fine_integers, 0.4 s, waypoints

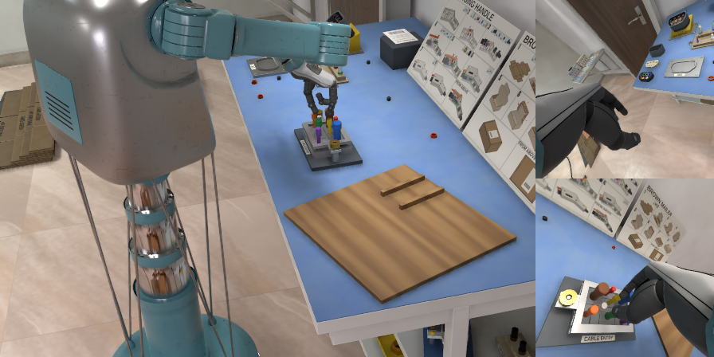R 451 -156 110, 1 0 -100, 55 -84 0, 9, tips 15 29 124, 15 63 126, 6 43 74. L 378 498 248, 0 0 -100, -87 -50 0, 26, tips 15 -18 124, 15 -75 125, 7 -43 74. Base. Camera -668 -1409 949, 51 69 -52, 77 -63 -8
45146,-15591,10964,30071,8995,88,892,1513,2920,12406,1549,6278,12557,594,4346,7395,37822,49813,24756,27183,-15740,21,2618,1467,-1805,12418,1488,-7515,12533,659,-4333,7441,0,0,0

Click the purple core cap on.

40625,-16834,10996,29748,10082,34,0,1490,3481,12408,1656,5360,12566,581,4358,7421,37839,49848,24760,27194,-15738,8,2618,1467,-1805,12418,1488,-7515,12533,659,-4332,7441,-1,0,0
